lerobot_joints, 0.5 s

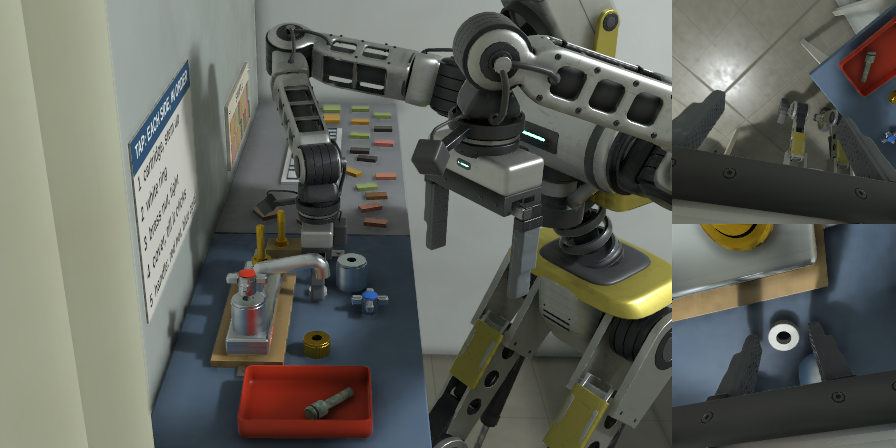R joints 105 51 -120 124 -93 70 -73, 351 -194 18, 0 0 -100, -58 -82 0, 47. L joints 127 43 -104 73 113 -109 30, 477 292 317, 0 0 -100, 0 -100 0, 110. Torso joints 335. Base. Camera 1023 858 728, -50 -75 -43, -83 56 0
{"right_j1.pos": 104.5, "right_j2.pos": 51.0, "right_j3.pos": -120.3, "right_j4.pos": 124.4, "right_j5.pos": -93.2, "right_j6.pos": 69.5, "right_j7.pos": -73.1, "right_grip.pos": 43, "left_j1.pos": 127.4, "left_j2.pos": 43.5, "left_j3.pos": -104.3, "left_j4.pos": 73.4, "left_j5.pos": 112.6, "left_j6.pos": -109.0, "left_j7.pos": 30.3, "left_grip.pos": 100, "t1.pos": 335.5, "forward.pos": 0.0, "left.pos": 0.0, "turn_left.pos": 0.0}

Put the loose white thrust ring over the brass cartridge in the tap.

{"right_j1.pos": 103.9, "right_j2.pos": 50.9, "right_j3.pos": -120.5, "right_j4.pos": 124.2, "right_j5.pos": -94.0, "right_j6.pos": 69.0, "right_j7.pos": -73.0, "right_grip.pos": 20, "left_j1.pos": 127.4, "left_j2.pos": 43.5, "left_j3.pos": -104.4, "left_j4.pos": 73.4, "left_j5.pos": 112.6, "left_j6.pos": -109.0, "left_j7.pos": 30.3, "left_grip.pos": 100, "t1.pos": 335.5, "forward.pos": -0.2, "left.pos": 0.0, "turn_left.pos": 0.0}
